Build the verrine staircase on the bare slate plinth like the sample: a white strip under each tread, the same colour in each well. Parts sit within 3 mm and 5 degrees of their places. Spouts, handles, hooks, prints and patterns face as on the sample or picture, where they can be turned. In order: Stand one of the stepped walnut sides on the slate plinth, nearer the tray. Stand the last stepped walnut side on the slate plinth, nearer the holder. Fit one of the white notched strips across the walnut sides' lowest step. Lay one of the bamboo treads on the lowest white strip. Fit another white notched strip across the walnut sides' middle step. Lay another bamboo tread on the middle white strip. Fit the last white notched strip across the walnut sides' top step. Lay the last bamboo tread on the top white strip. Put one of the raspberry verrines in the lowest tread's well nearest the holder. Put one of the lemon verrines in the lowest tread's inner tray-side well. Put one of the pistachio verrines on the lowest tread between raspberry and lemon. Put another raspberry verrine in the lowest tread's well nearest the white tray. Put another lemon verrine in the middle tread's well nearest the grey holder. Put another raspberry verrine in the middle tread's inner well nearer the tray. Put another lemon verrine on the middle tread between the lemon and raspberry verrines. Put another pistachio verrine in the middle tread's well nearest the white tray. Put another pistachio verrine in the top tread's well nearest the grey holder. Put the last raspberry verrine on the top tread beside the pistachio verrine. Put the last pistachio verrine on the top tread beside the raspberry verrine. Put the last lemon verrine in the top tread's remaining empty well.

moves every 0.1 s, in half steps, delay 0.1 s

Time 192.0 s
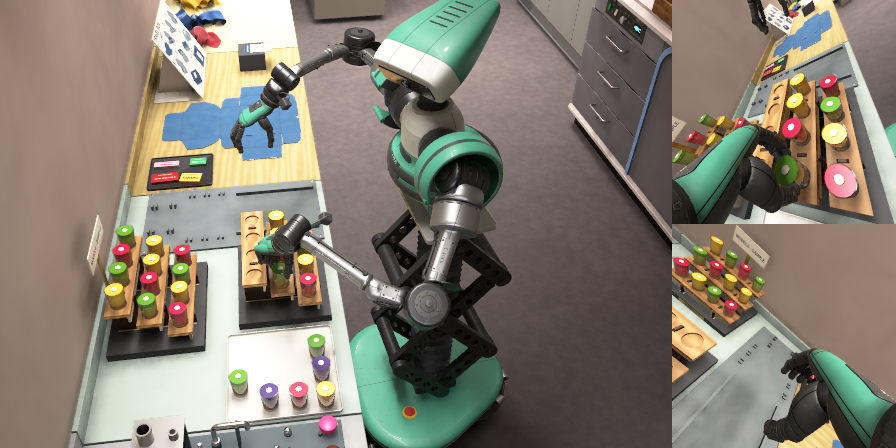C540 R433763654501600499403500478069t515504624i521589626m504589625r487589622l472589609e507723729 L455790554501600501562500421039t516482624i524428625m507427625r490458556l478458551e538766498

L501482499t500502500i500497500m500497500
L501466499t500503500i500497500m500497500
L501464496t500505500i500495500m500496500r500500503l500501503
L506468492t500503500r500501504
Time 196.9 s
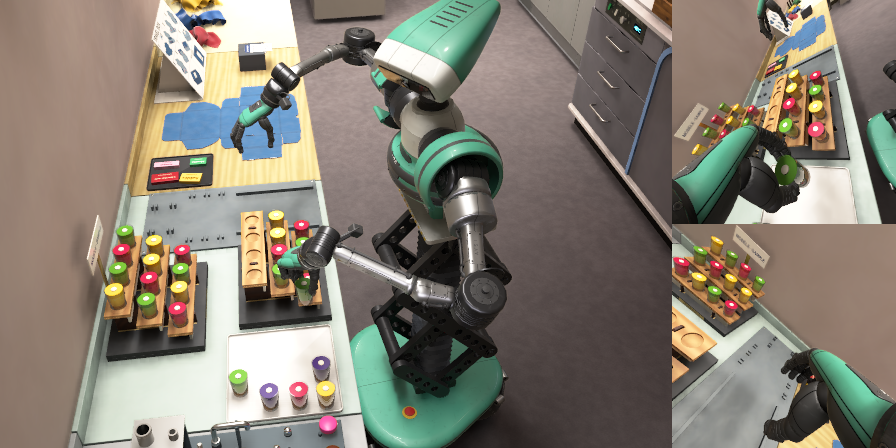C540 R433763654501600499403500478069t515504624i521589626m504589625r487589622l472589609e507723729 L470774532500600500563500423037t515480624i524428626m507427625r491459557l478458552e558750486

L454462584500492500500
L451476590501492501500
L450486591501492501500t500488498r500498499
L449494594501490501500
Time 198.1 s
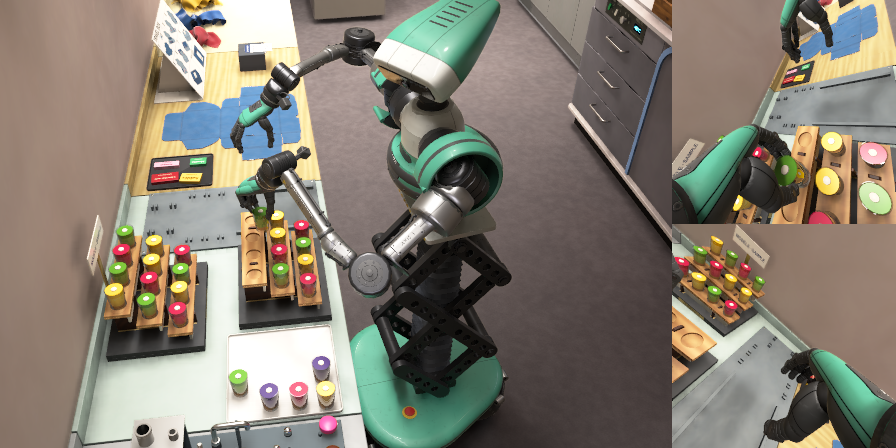C540 R433763654501600499403500478069t515504624i521589626m504589625r487589622l472589609e507723729 L439770592501600501577499436038t515480624i524428626m507427625r490457556l478458551e506759520

L454520584501490501500
L467520560
L481520532501498501500
L491516511501498501500
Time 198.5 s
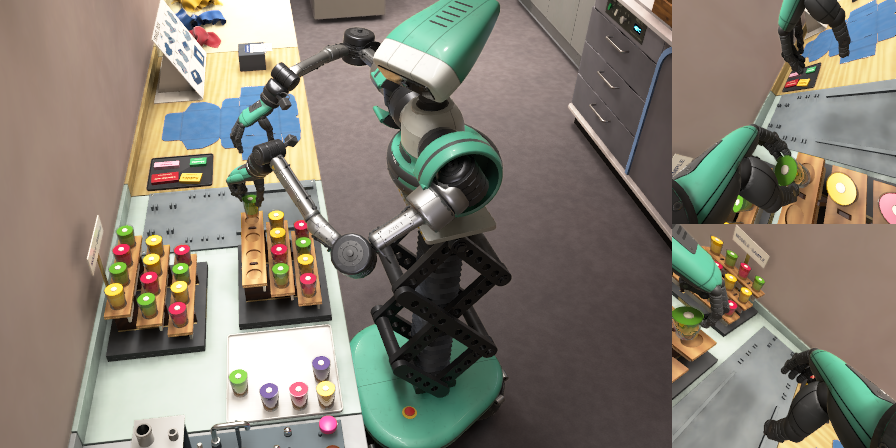C540 R433763655501600499403500478069t515504624i521589626m504589625r487589622l472589609e507723729 L432774606501600501580499440038t515480624i524428626m507427625r490457556l478458551e501759531

L497510503t502488498m499507498
hold
hold
hold
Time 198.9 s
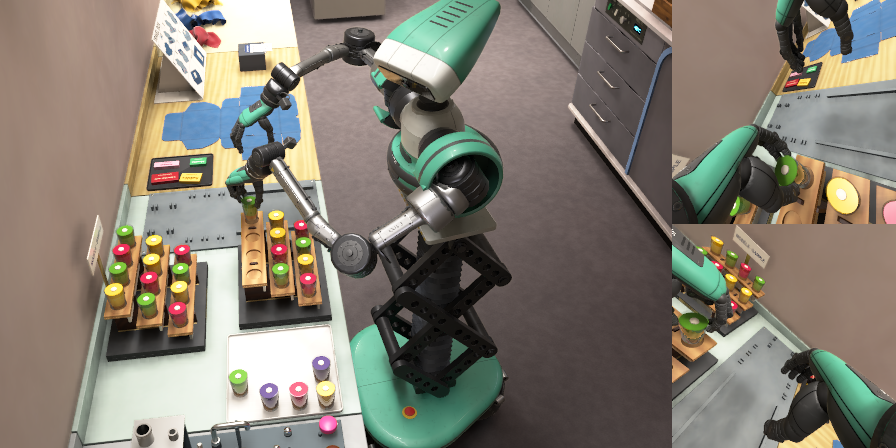C540 R433763654501600499403500478069t515504624i521589626m504589625r487589622l472589609e507723729 L431776606501600501580500440037t516480624i524428626m506427625r490457556l478458551e501759532

L501500499
L501504499
L501506499501500501500
L503506500
L503506500
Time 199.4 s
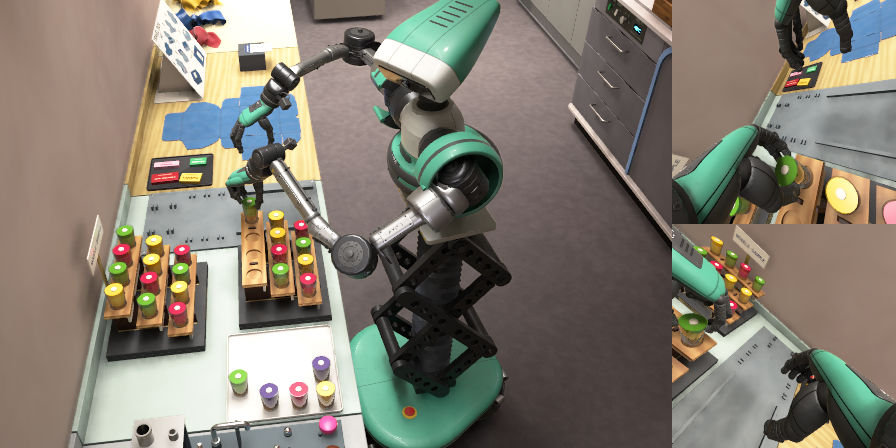C540 R433763654501600499403500478069t515504624i521589626m504589625r487589622l472589609e507723729 L431777606500600502580501440037t516480624i524428626m506427625r490457556l478458551e502760531

L501506501
L500506500
L500506500
L500508500t500487498i500506499
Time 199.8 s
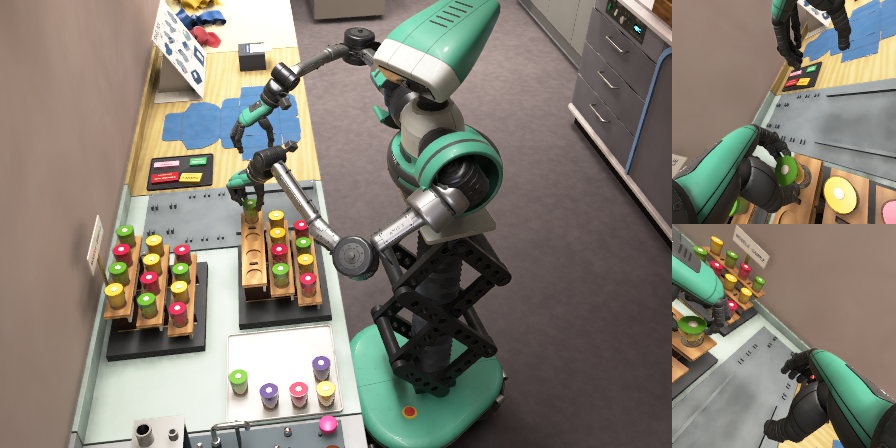C540 R433763654501600499403500478069t515504624i521589626m504589625r487589622l472589609e507723729 L432778606500600502580501440037t516480624i524428626m506427625r490457556l478458551e502761531

L500508500
L501506499
L501504499
hold
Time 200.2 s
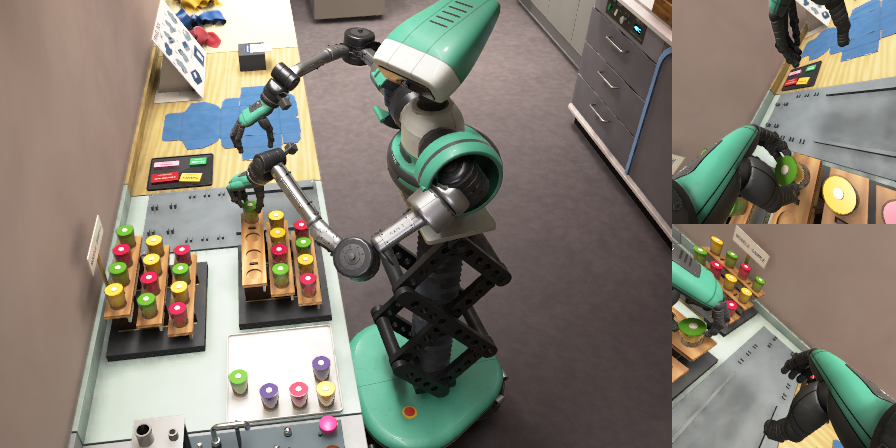C540 R433763654501600499403500478069t515504624i521589626m504589625r487589622l472589609e507723729 L432780606500600502580501440037t515480624i524428626m506427625r490457556l478458551e502762531

hold
Lt500488498m500506499
L500500500t500494499i500503499m500503499
Lt500501500i500499500m499500500
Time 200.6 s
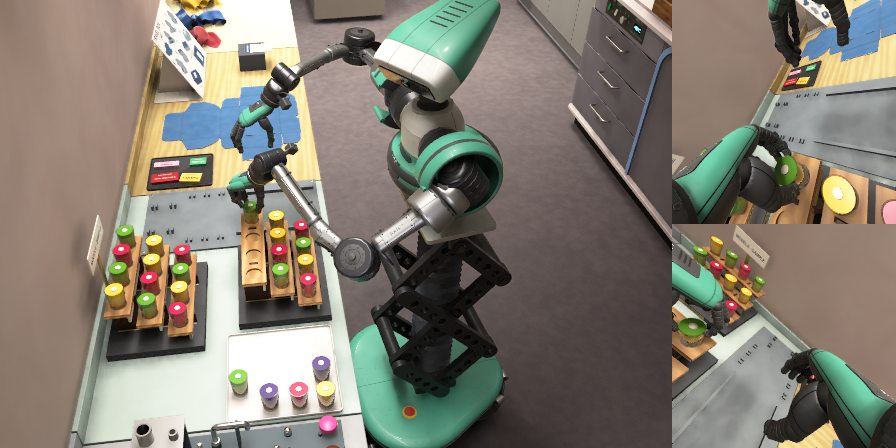C540 R433763654501600499403500478069t515504624i521589626m504589625r487589622l472589609e507723729 L432780606500600502580501440038t515480624i524428626m506427625r490457556l478458551e502762531

Lm500499500
L500496500t500502500i500498500m500498500
L500482500t500502500i500498500m500498500
L501466499t500503500i500496500m500497500
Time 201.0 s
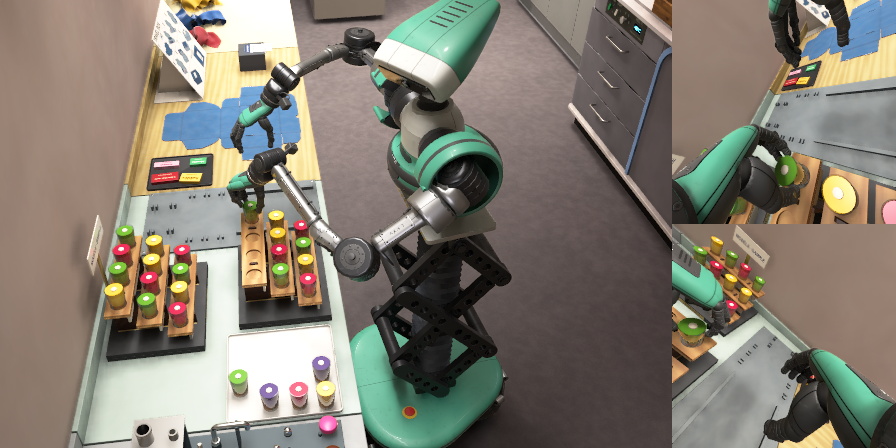C540 R433763654501600499403500478069t515504624i521589626m504589625r487589622l472589609e507723729 L432779606500600502580501440042t515483624i524426626m506425625r490457556l478458551e502761531

L503462494t500504500i500494500m500495500r500501502l500500502
L504468487t500503500r500502506l501502505
L510476468500502500500i499497500r500501505l501503506
L518482446r500501503l500502503
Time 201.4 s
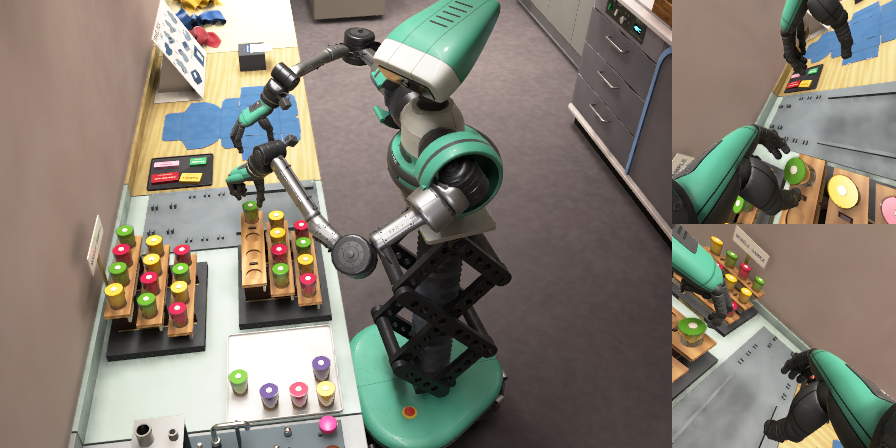C540 R433763654501600499403500478069t515504624i521589626m504589625r487589622l472589609e507723729 L433772603500600502580501440051t515486624i524420626m506420625r490459561l479460555e502759529

L526492421501504499500m501500500r500502503l500500502
L532500401501506499500r500502503l500500502
L535508393500506500500r500501503
L535516393499506499500r500500502e567502426
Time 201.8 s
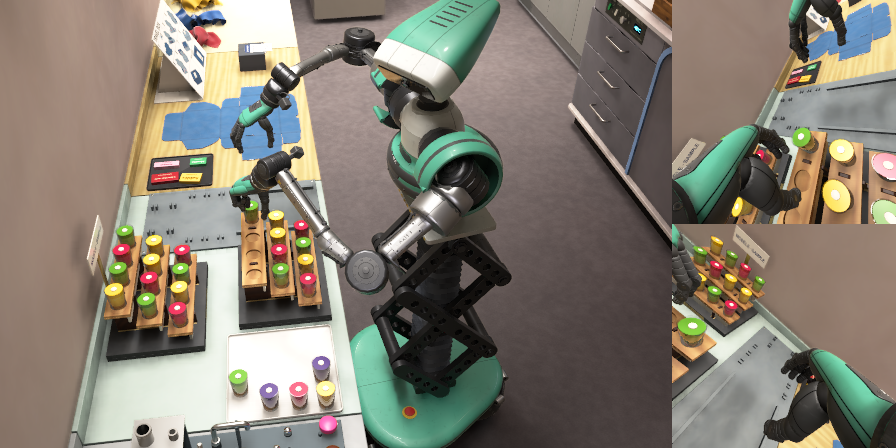C540 R433763654501600499403500478069t515504624i521589626m504589625r487589622l472589609e507723729 L438771584500600502578502437051t515486624i523420626m507420625r490461564l478460558e511761515

L534522394499506499500l500500501
L532522393499506499500r500499501
L535526393500506497500r500499501
L535526393501506499500l501501501
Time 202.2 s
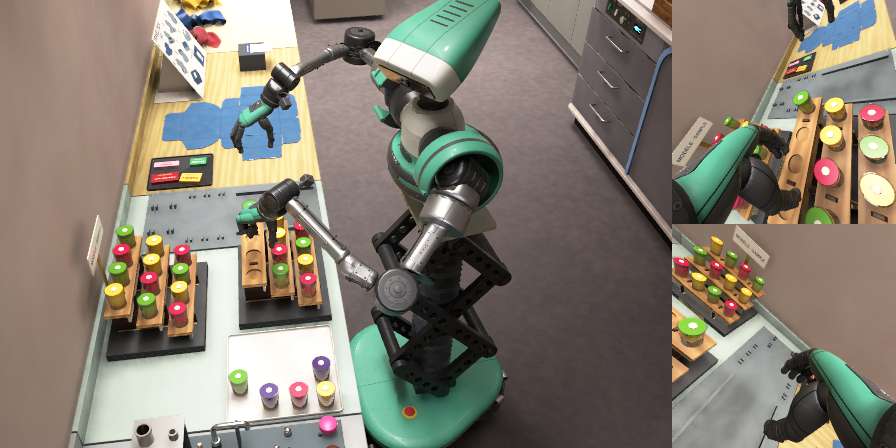C540 R433763654501600499403500478069t515504624i521589626m504589625r487589622l472589609e507723729 L444776564500600502575501434051t515486624i523420626m507420625r490460565l478460559e523761504

L534526394500506500500
L534524394499506499500
L534524394499506499500
L534526394499504499500
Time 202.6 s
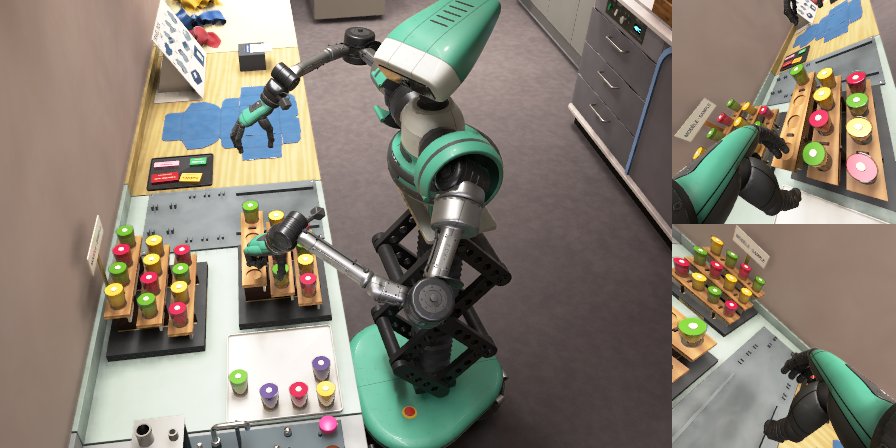C540 R433763654501600499403500478069t515504624i521589626m504589625r487589622l472589609e507723729 L452782538500600502572501431051t515486624i523420626m507420625r490460566l479461560e543757492

L534526394499504499500
L534526394500506500500
L532526393500506500500
L534528394499506499500
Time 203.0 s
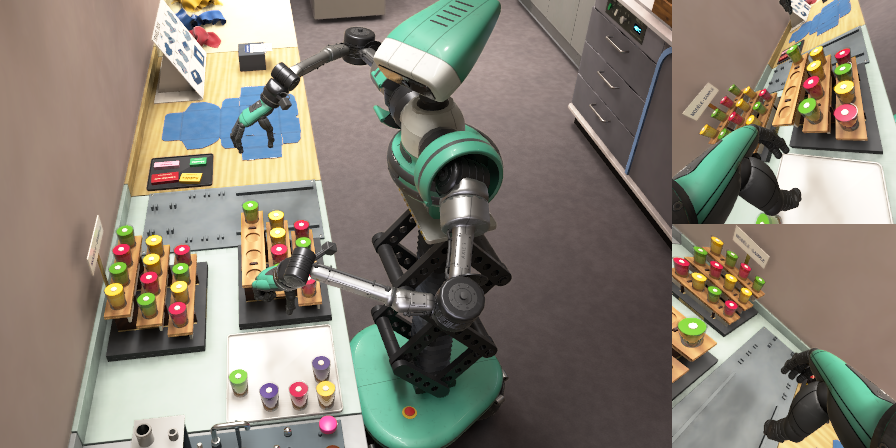C540 R433763654501600499403500478069t515504624i521589626m504589625r487589622l472589609e507723729 L458787515499600501570501428051t515486624i523420626m507420625r490460566l479461560e555752487

L534532397500506497500
L534536397500506497500
L531540400499506499500
L528546408
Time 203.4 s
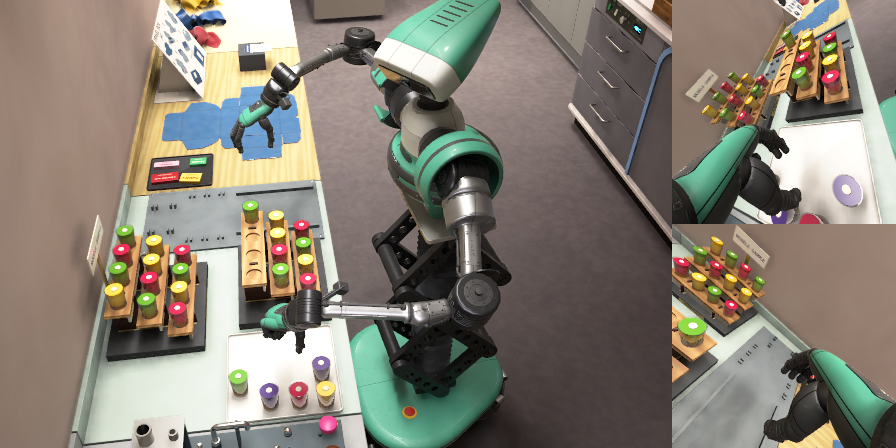C540 R433763654501600499403500478069t515504624i521589626m504589625r487589622l472589609e507723729 L465795493500600501566501425051t515486624i523420626m507420625r490460566l479461560e560749485

L523548430499504501500
L516546451
L507536473499502499500
L503524489
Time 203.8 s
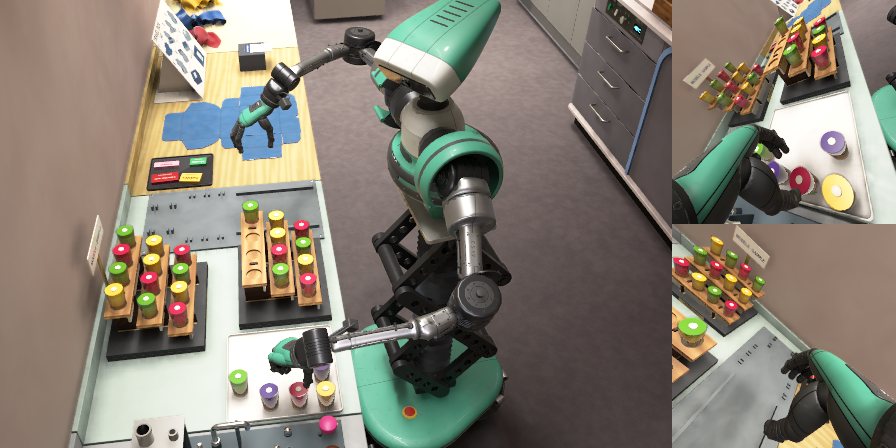C540 R433763654501600499403500478069t515504624i521589626m504589625r487589622l472589609e507723729 L469804481500600501565501424051t515486624i523420626m507420625r490460566l479461560e560752486

L500512497
L500508500
hold
hold
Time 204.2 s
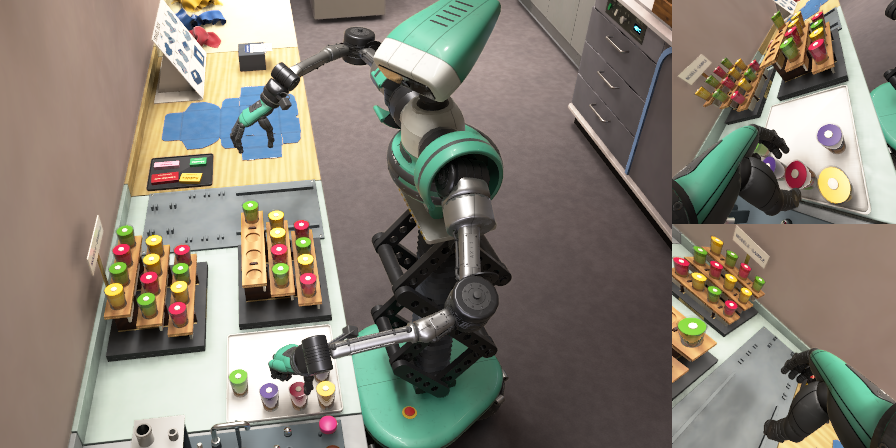C540 R433763654501600499403500478069t515504624i521589626m504589625r487589622l472589609e507723729 L469806481501600501565500424051t515486624i523420626m507420625r490460566l479461560e559753487

hold
L501510501499500501500
L501522501500500503500
L500528500
L499528499t500497500i500503500m500503500
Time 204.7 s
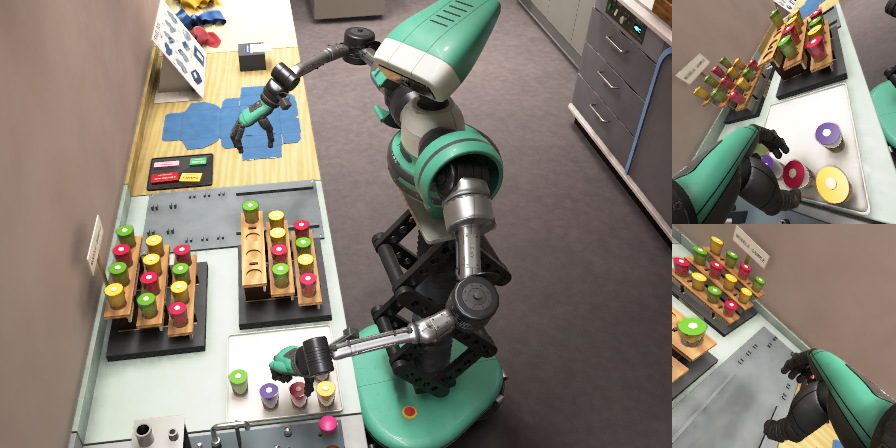C540 R433763654501600499403500478069t515504624i521589626m504589625r487589622l472589609e507723729 L469809481500600501565501424051t515486624i523420626m507420625r490460566l479461560e559754487

L500524500t500495500i500505500m500505500
L500518500t500495500i500505500m500505500
Lt500495500i500505500m500505500
Lt500496500i500505500m500505500
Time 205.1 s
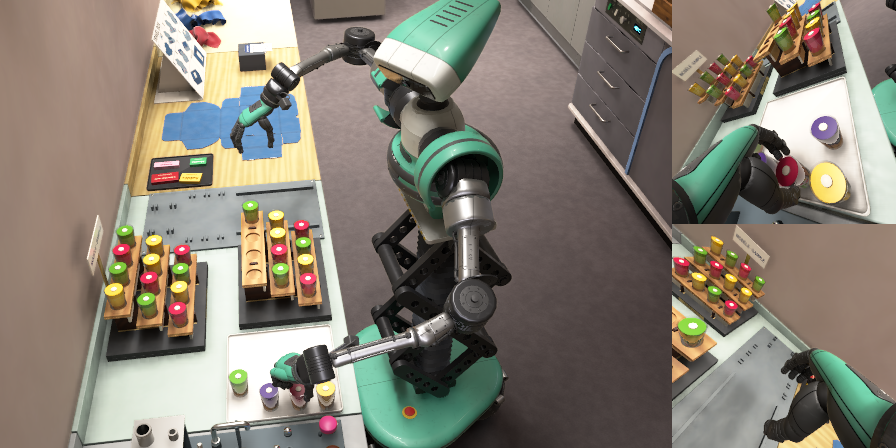C540 R433763654501600499403500478069t515504624i521589626m504589625r487589622l472589609e507723729 L469814481500600501565501424042t515482624i523425626m507425625r490460566l479461560e559756488

Lt501500500i500506500m500505500
Lt500499500i500501500m500501500
Lt500494499i500501499m500502499l500500499
Lt500488498i500502499m500503498r500500497l500500498
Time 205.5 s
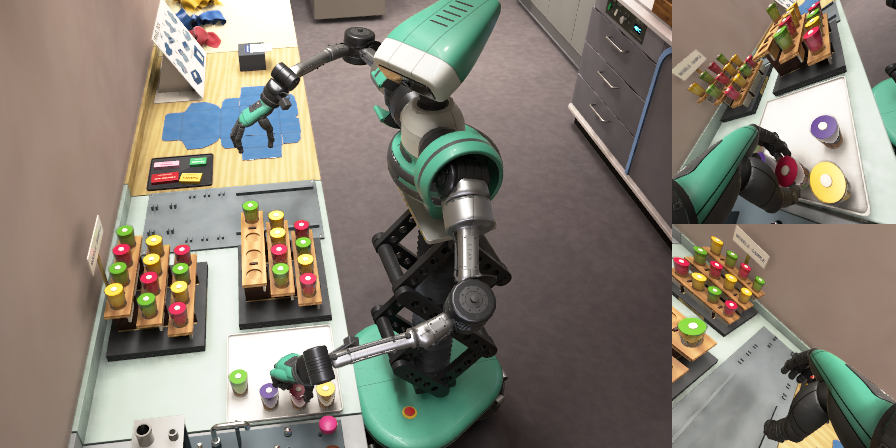C540 R433763654501600499403500478069t515504624i521589626m504589625r487589622l472589609e507723729 L468814481499600501565501424040t515483625i524428626m507427626r490460566l479461560e559756488

L501496501t501486498i500505499m499505498l501500497
L500480503t501488498r500500497
L499458504i499506499m500507498r500500497l501499497
L496438513r500500497
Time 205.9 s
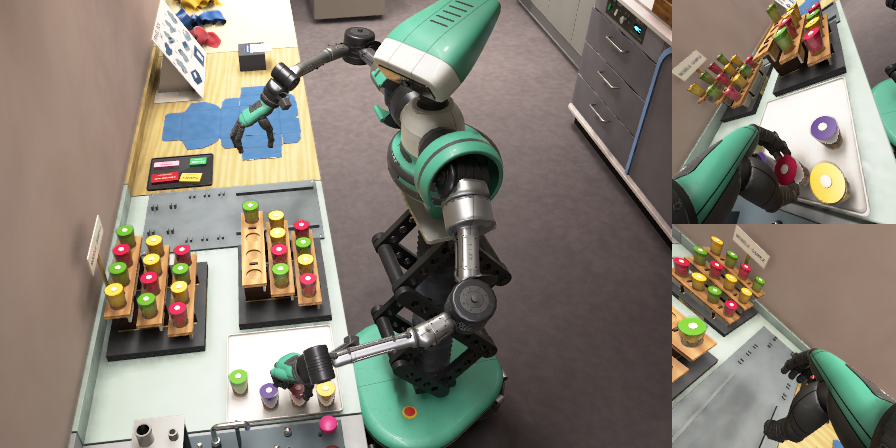C540 R433763654501600499403500478069t515504624i521589626m504589625r487589622l472589609e507723729 L468811481499600501565501424038t515480624i524428625m506427625r490460563l479461557e559754487

L494424523500498500500r500500497l500500498
L487418538r500500497l500500498e506468486
L481420555500496500500
L477426570500496500500r500499497l500499498
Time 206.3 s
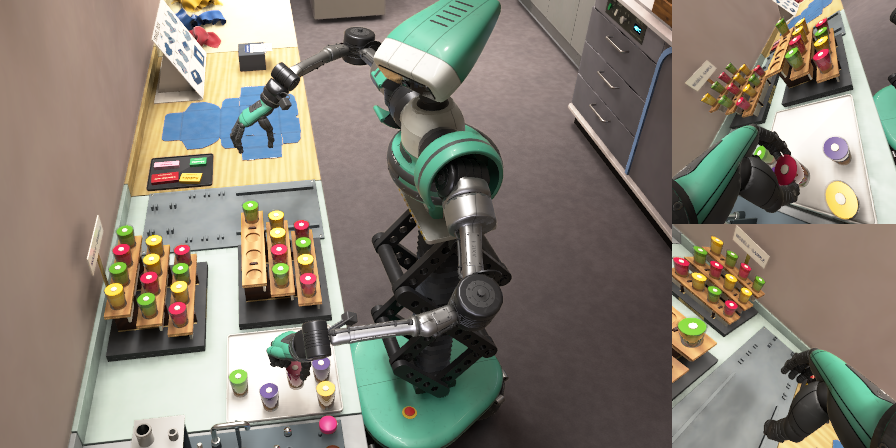C540 R433763654501600499403500478069t515504624i521589626m504589625r487589622l472589609e507723729 L466796487499600500566501425038t515480624i524428625m507427625r491460559l479460554e561748485

L472432580500496500500
L469444589501494499500
L466452594501494499500r499499499l500499499
L465458599501494501500
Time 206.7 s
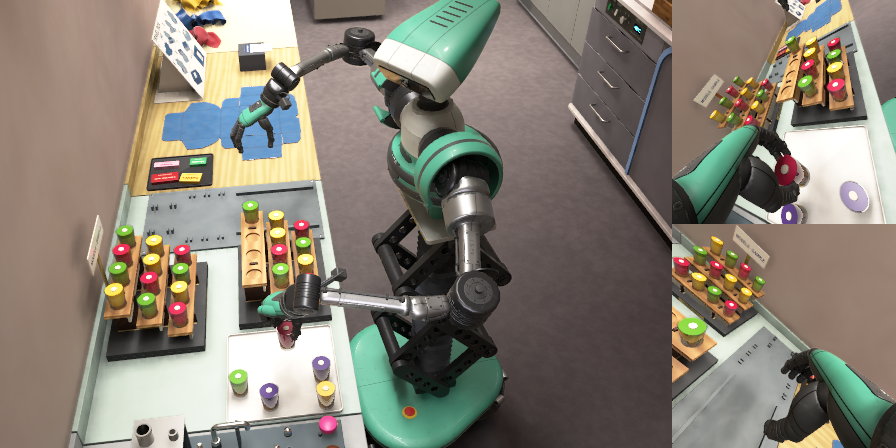C540 R433763654501600499403500478069t515504624i521589626m504589625r487589622l472589609e507723729 L461782505500600500569500427038t515480624i524428625m507427625r491459557l479460552e555749485

L465464601501494501500
L465468601501494501500r500498499l500499499
L465468601500494500500
L465468604500494500500
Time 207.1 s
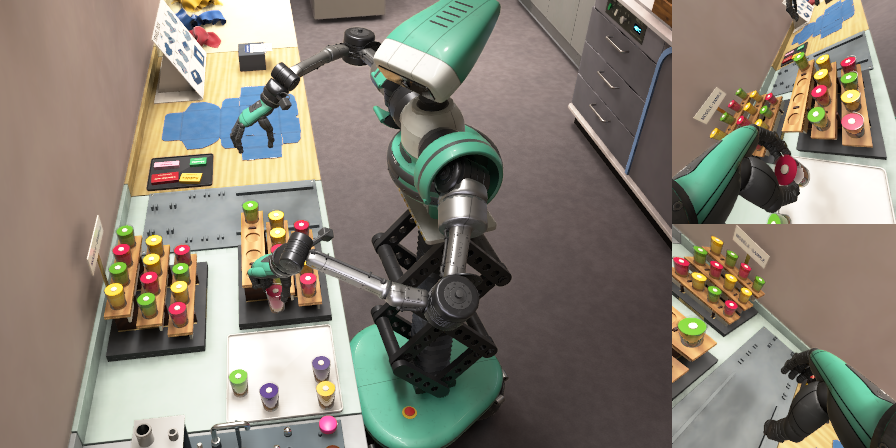C540 R433763654501600499403500478069t515504624i521589626m504589625r487589622l472589609e507723729 L454775527500600501572501430038t515480624i524428625m507427625r490457556l478458551e544754489

L465468604501494501500
L464468603501494501500
L464470603499494501500
L465472604499492501500
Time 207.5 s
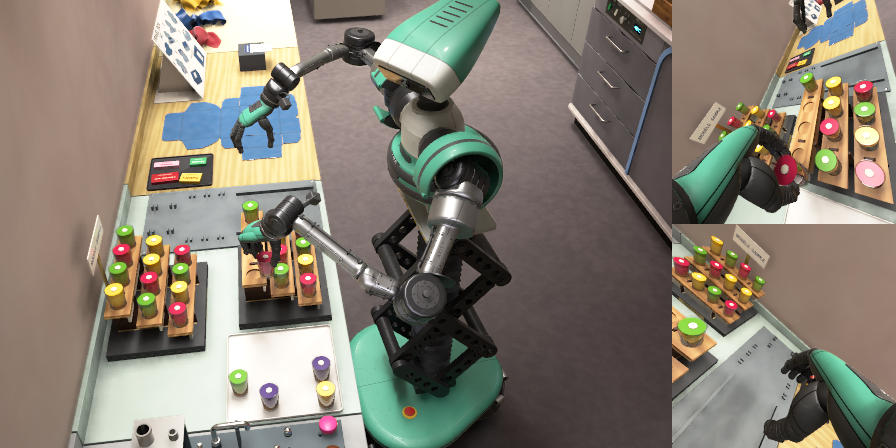C540 R433763654501600499403500478069t515504624i521589626m504589625r487589622l472589609e507723729 L446769549500600501575501434038t515480624i524428625m507427625r490457556l478458551e527756497

L465476604501492501500
L464484603501494501500
L466494600501494501500
L469508592501494501500
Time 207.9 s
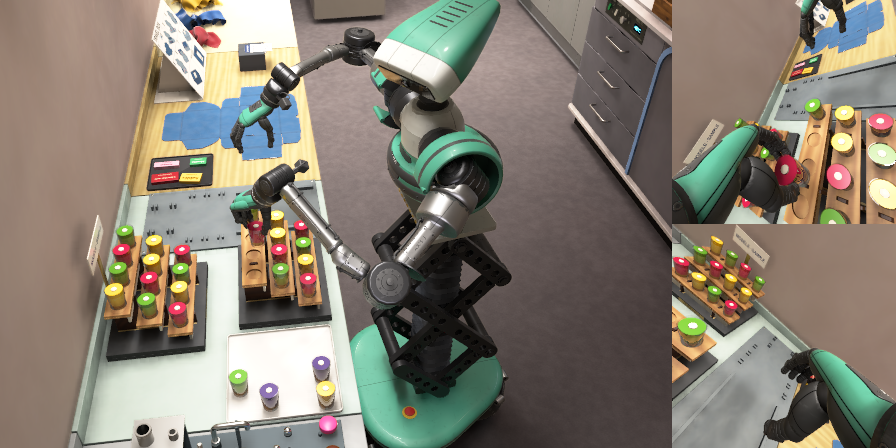C540 R433763654501600499402500478069t515504624i521589626m504589625r487589622l472589609e507723729 L440765568500600501578500437038t515480624i524428625m507427625r490457556l478458551e516756506

L474522579
L481532555500498500500
L488538534500498500500
L493536518e503510506
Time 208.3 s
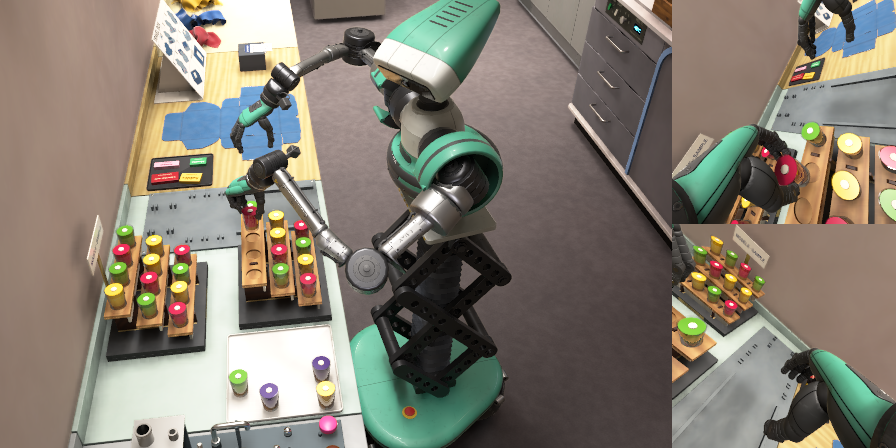C540 R433763654501600499403500478069t515504624i521589626m504589625r487589622l472589609e507723729 L434770586501600501580500439038t515480624i524428625m507427625r490457556l478458551e507758518

L497530508
L500520503
L500512500
L500504500
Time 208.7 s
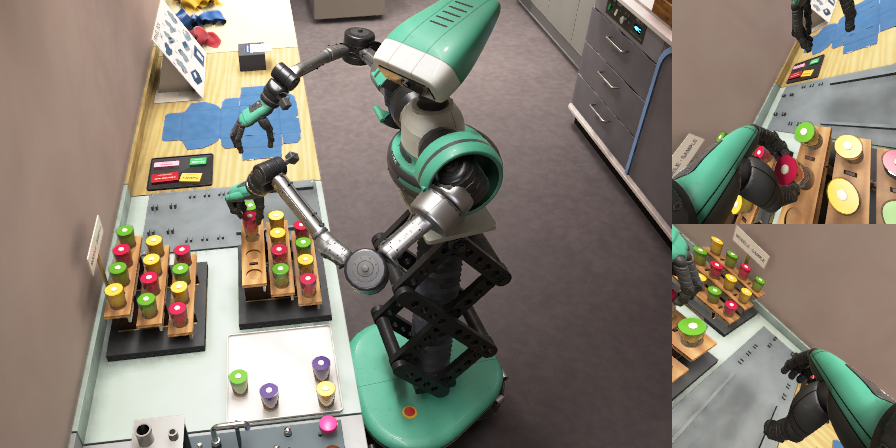C540 R433763654501600499403500478069t515504624i521589626m504589625r487589622l472589609e507723729 L434776588500600501580500440038t515480624i524428625m507427625r490457556l478458551e508759518

hold
hold
hold
L501500499501500501500
L501504499
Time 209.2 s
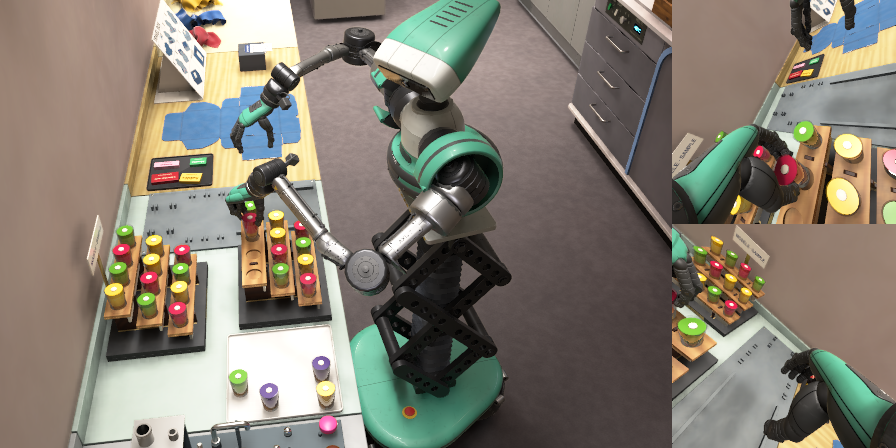C540 R433763654501600499403500478069t515504624i521589626m504589625r487589622l472589609e507723729 L434776588500600501580501440038t515480624i524428625m507427625r490457556l478458551e508759518

L503506497503500500500
L503506497503500497500
L501504499
L500504500
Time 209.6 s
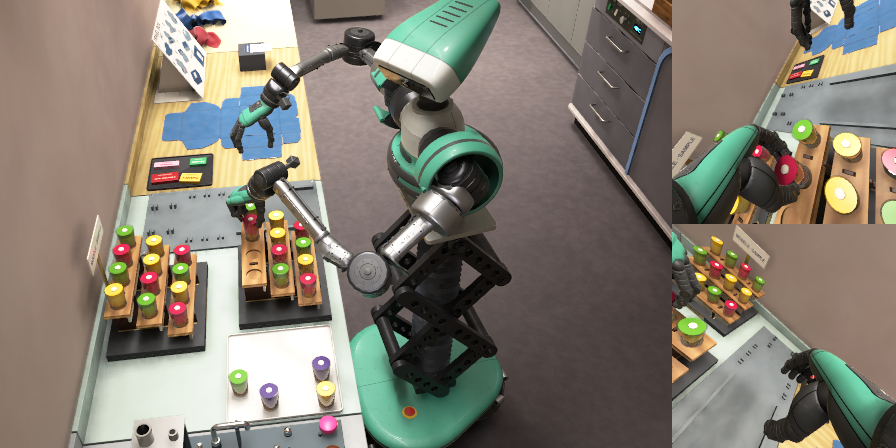C540 R433763654501600499403500478069t515504624i521589626m504589625r487589622l472589609e507723729 L434778588501600503580501440038t515480624i524428625m507427625r490457556l478458551e509760517

L500506500501500501500
L500508500
L500508500
L501508501
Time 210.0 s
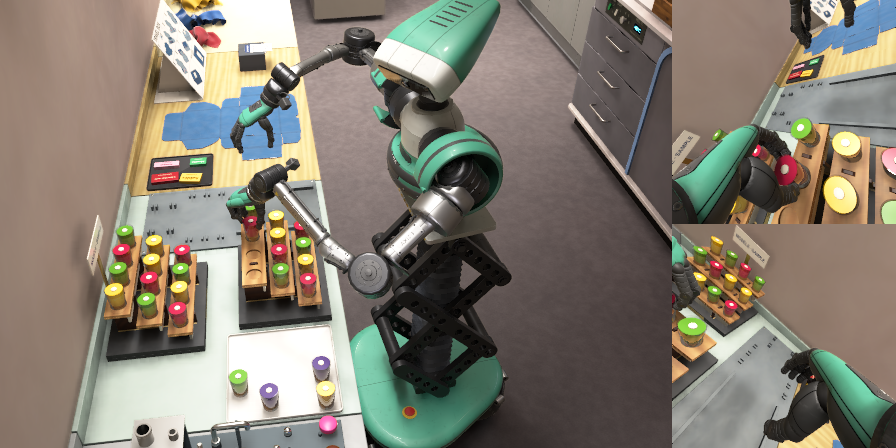C540 R433763654501600499403500478069t515504624i521589626m504589625r487589622l472589609e507723729 L434779588500600503580502440038t515480624i524428625m507427625r490457556l478458551e510761517

hold
hold
L501500499
hold
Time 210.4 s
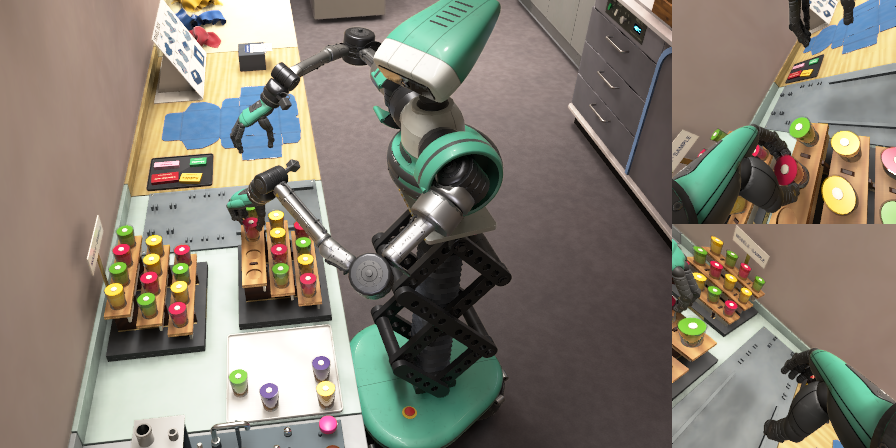C540 R433763654501600499403500478069t515504624i521589626m504589625r487589622l472589609e507723729 L434780588500600503580502440037t515480624i524428625m507427625r490457556l478458551e510762517

hold
L500500500t500494499i500503499m500503499
Lt499500500i500501500m500501500
Lt500501500i500499500m500499500
L500496500t500501500i500498500m500498500
L500480500t500502500i500497500m500497500
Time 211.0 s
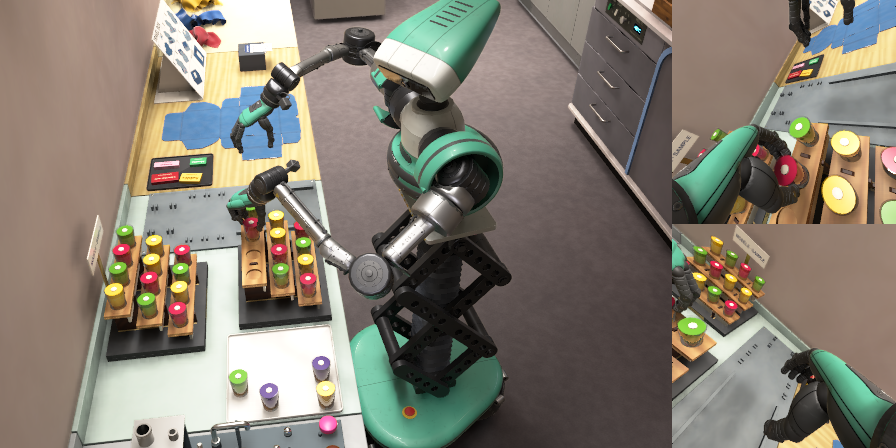C540 R433763654501600499403500478069t515504624i521589626m504589625r487589622l472589609e507723729 L434780588500600503580502440040t515482624i524427625m507426625r490457556l478458551e510761517

L501464499t500503500i500497500m500497500
L501462496t500505500i500495500m500496500r500502504l500502503
L500468489t500503500l500501503
L500476472r500502507l501502506
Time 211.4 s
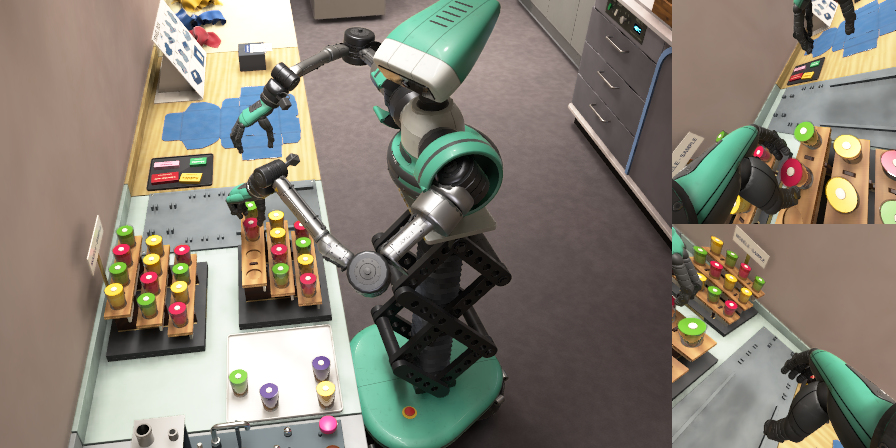C540 R433763654501600499403500478069t515504624i521589626m504589625r487589622l472589609e507723729 L434774587500600504580502440048t515485624i524422625m507422625r490458558l478459552e508759517

L500482455l500501504
L502494431499498499500l500500503
L502506411r500500502l500500502
L502518400r500500502
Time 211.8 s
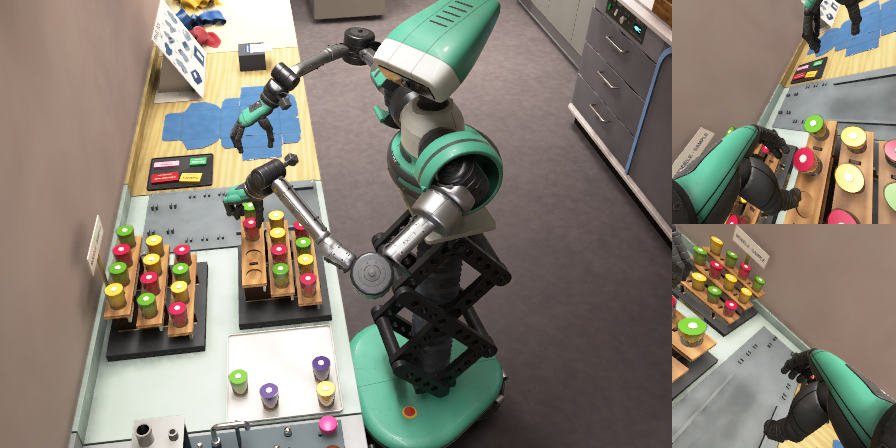C540 R433763654501600499403500478069t515504624i521589626m504589625r487589622l472589609e507723729 L434771576501600503580501441051t515486624i524421625m507421625r490459563l478460557e513758510

L503524397r500500502
L501530395l501500501
L501534395r500500501
L501536398
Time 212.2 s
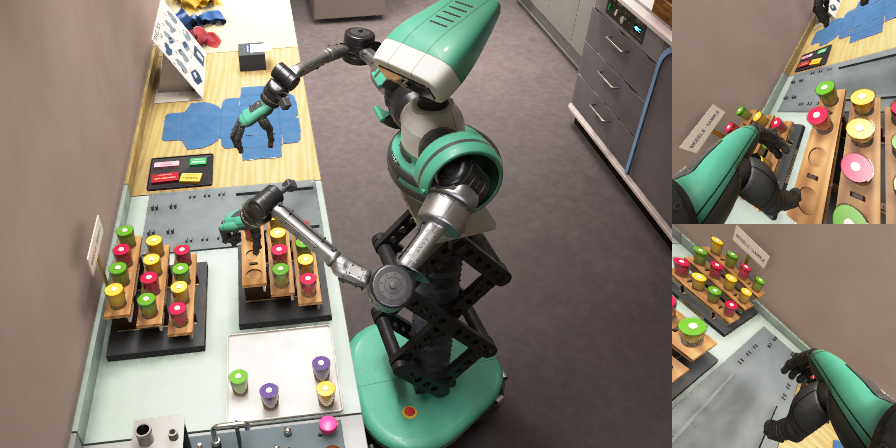C540 R433763654501600499403500478069t515504624i521589626m504589625r487589622l472589609e507723729 L434776554500600503580501441051t515486624i524421625m507421625r490459565l479460559e523758501

L501538398497500500500l500501501
L501538398
L501538398
L502540400
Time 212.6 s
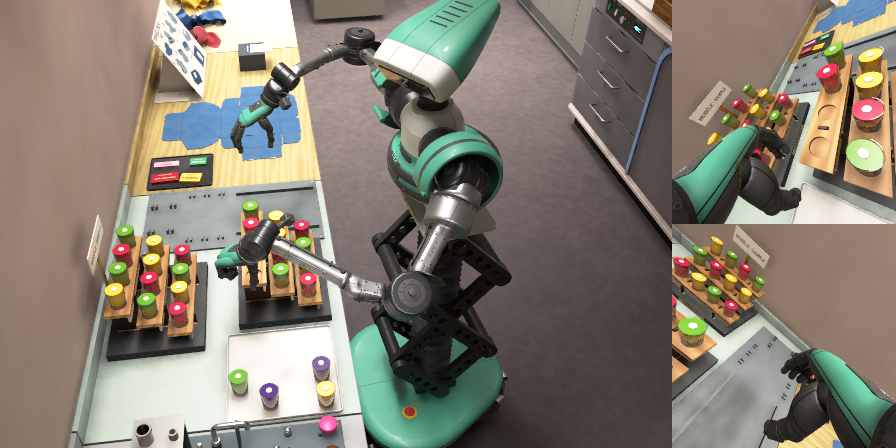C540 R433763654501600499403500478069t515504624i521589626m504589625r487589622l472589609e507723729 L434785532500600502580501440051t515486624i524421625m507421625r490459566l479461560e531758497

L502540400
L502540400499500499500
L500542400
L500546402
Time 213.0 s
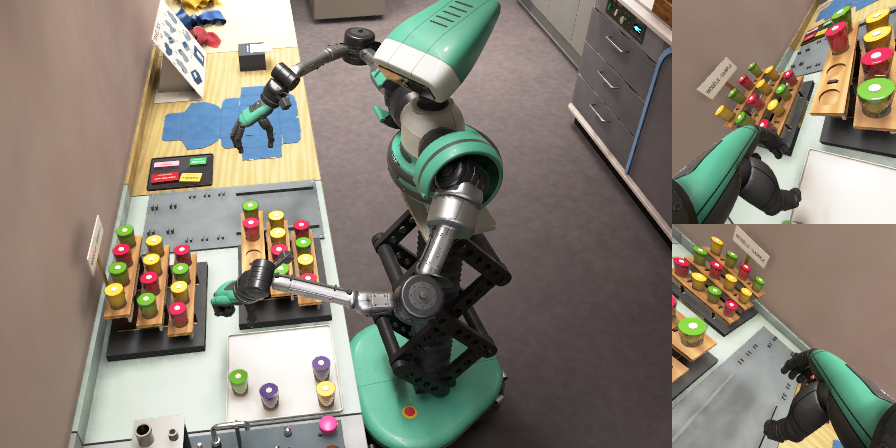C540 R433763654501600499403500478069t515504624i521589626m504589625r487589622l472589609e507723729 L434793510501600502580500440051t515486624i524421625m507421625r490459566l479461560e533757495

L501548409
L502544428
L501538449
L500526472
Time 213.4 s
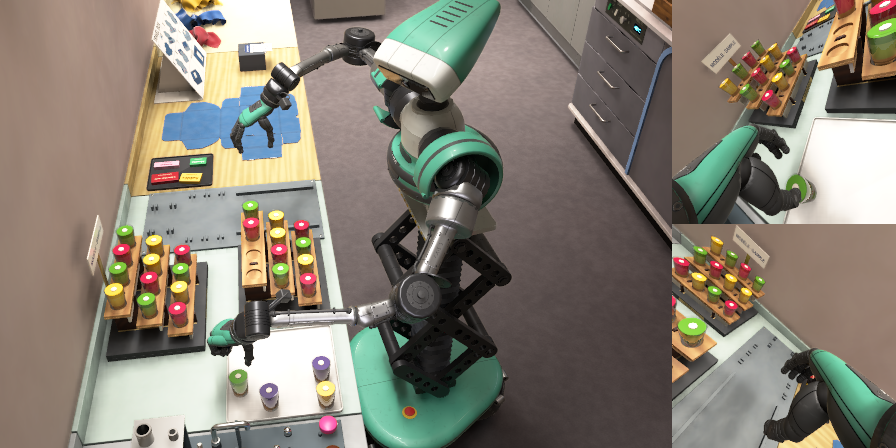C540 R433763654501600499403500478069t515504624i521589626m504589625r487589622l472589609e507723729 L434803493501600502580500440051t515486624i524421625m507421625r490459566l479461560e531758496

L500514492
hold
L500502500
hold
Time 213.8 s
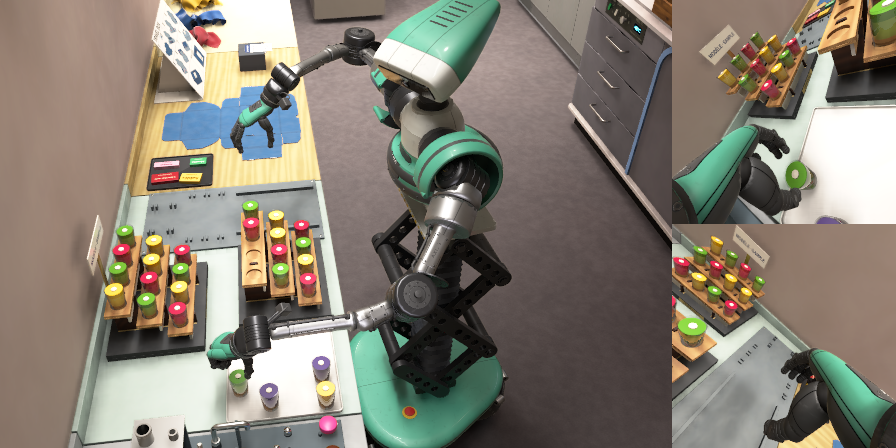C540 R433763654501600499403500478069t515504624i521589626m504589625r487589622l472589609e507723729 L434806491501600502580500440051t515486624i524421625m507421625r490459566l479461560e530758497

L500500500499500501500
hold
hold
L501510499
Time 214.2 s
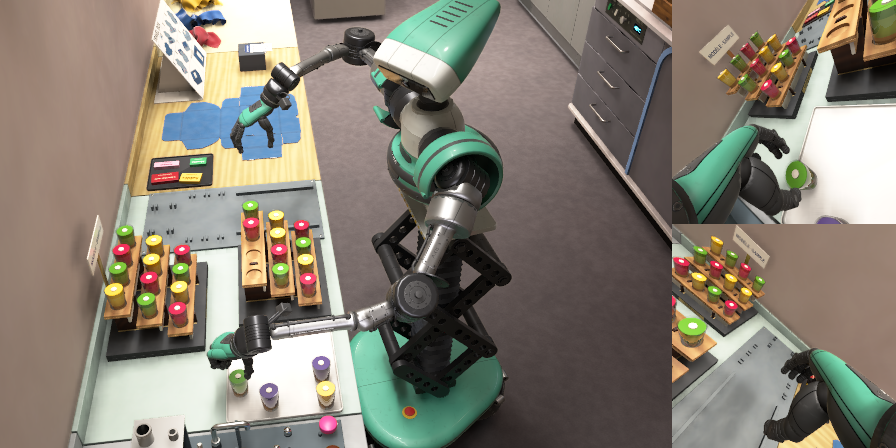C540 R433763654501600499403500478069t515504624i521589626m504589625r487589622l472589609e507723729 L434806490500600501580500440051t515486624i524421625m507421625r490459566l479461560e530758497

L501522499
L500528500
L500528500t500497500i500503500m499503500
L501522501t500495500i500505500m499505500
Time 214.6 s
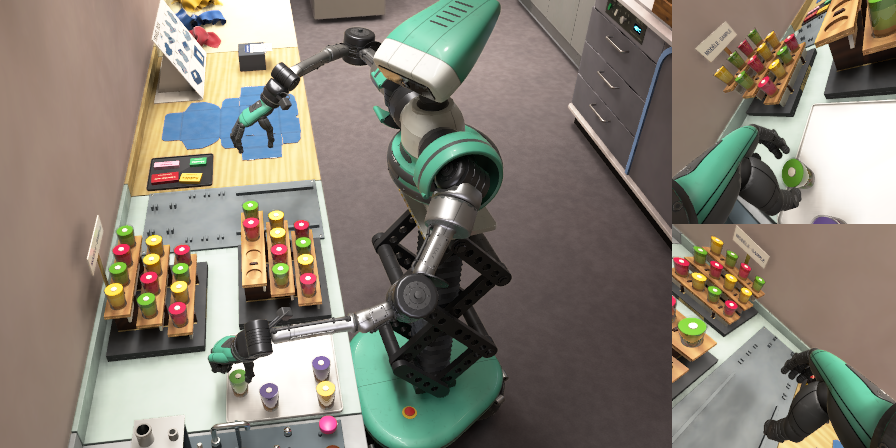C540 R433763654501600499403500478069t515504624i521589626m504589625r487589622l472589609e507723729 L434811490500600501580500441051t515486624i524421625m507421625r490459566l479461560e530760498

L500516503t500495500i500505500m500505500
L500508500t500495500i500505500m500505500
Lt500496500i500505500m500505500
Lt500501500i500505500m500501500
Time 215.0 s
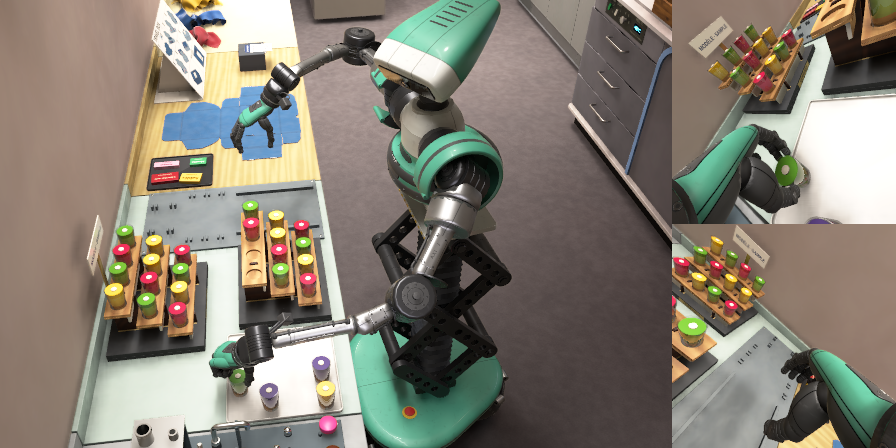C540 R433763654501600499403500478069t515504624i521589626m504589625r487589622l472589609e507723729 L434814490500600501580500440040t515481625i524427625m506427626r490459566l479461560e530760499

Lt500498500i500501500m500501500
Lt501492499i499501500m500502499r500500499l500500499
Lt501487498i499503499m500505498r500500497l501500497
L500496500i499504499
